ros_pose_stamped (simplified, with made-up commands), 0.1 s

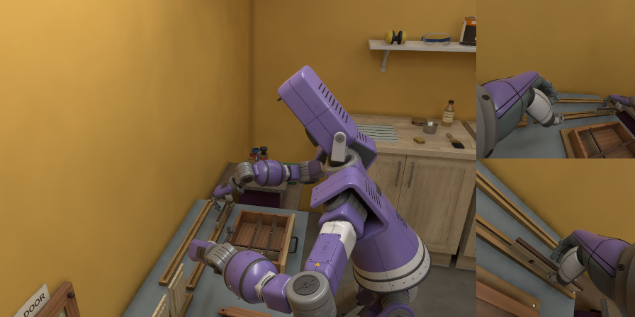R 542 -282 65, 0 -17 -98, 100 -1 0, 28, tips 15 25 124, 24 68 125, 6 68 125, -10 40 66. L 465 169 207, 0 -82 -58, -100 0 0, 28, tips 15 -25 124, 24 -69 126, 6 -68 125, -10 -40 66. Base. Camera 122 1157 1005, 21 -88 -42, -97 -23 -1
right_pose: {position: {x: 0.5423, y: -0.2818, z: 0.0653}, orientation: {x: 0.707, y: 0.702, z: -0.062, w: 0.062}}
right_gripper: {position: 0.0280}
right_thumb: {thumb_x: 0.0152, thumb_y: 0.0253, thumb_z: 0.1244}
right_index: {index_x: 0.0241, index_y: 0.0683, index_z: 0.1253}
right_middle: {middle_x: 0.0061, middle_y: 0.0684, middle_z: 0.1251}
right_ring: {ring_x: -0.0098, ring_y: 0.0405, ring_z: 0.0659}
left_pose: {position: {x: 0.4651, y: 0.1693, z: 0.2066}, orientation: {x: 0.626, y: -0.629, z: 0.326, w: 0.325}}
left_gripper: {position: 0.0283}
left_thumb: {thumb_x: 0.0148, thumb_y: -0.0251, thumb_z: 0.1242}
left_index: {index_x: 0.0238, index_y: -0.0686, index_z: 0.1256}
left_middle: {middle_x: 0.0065, middle_y: -0.0683, middle_z: 0.1254}
left_ring: {ring_x: -0.0102, ring_y: -0.0405, ring_z: 0.0662}
base: {forward: 0.0000, left: 0.0000, turn_left: 0.000}

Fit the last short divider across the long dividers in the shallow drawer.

right_pose: {position: {x: 0.5420, y: -0.2808, z: 0.0446}, orientation: {x: 0.707, y: 0.702, z: -0.062, w: 0.062}}
right_gripper: {position: 0.0277}
right_thumb: {thumb_x: 0.0153, thumb_y: 0.0259, thumb_z: 0.1243}
right_index: {index_x: 0.0245, index_y: 0.0686, index_z: 0.1258}
right_middle: {middle_x: 0.0067, middle_y: 0.0681, middle_z: 0.1249}
right_ring: {ring_x: -0.0098, ring_y: 0.0405, ring_z: 0.0660}
left_pose: {position: {x: 0.4652, y: 0.1692, z: 0.2066}, orientation: {x: 0.626, y: -0.630, z: 0.326, w: 0.325}}
left_gripper: {position: 0.0288}
left_thumb: {thumb_x: 0.0147, thumb_y: -0.0252, thumb_z: 0.1242}
left_index: {index_x: 0.0238, index_y: -0.0689, index_z: 0.1255}
left_middle: {middle_x: 0.0058, middle_y: -0.0680, middle_z: 0.1248}
left_ring: {ring_x: -0.0102, ring_y: -0.0405, ring_z: 0.0655}
base: {forward: 0.0001, left: -0.0002, turn_left: 0.000}
